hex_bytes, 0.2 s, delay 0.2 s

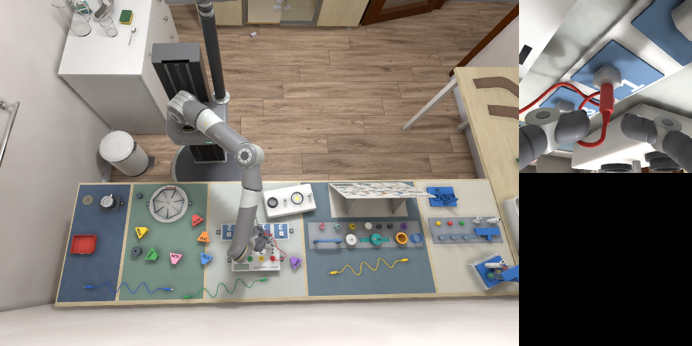R 72 1441 182, 43 82 38, -62 -3 78, 25, tips 0 -25 158, 30 124 157, 0 23 160, -30 124 157. Base. Camera 2279, 3 94 33, 100 -3 0

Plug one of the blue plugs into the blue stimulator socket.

8A98576637FC83C805D73800800800800800800800800800800800800800800800
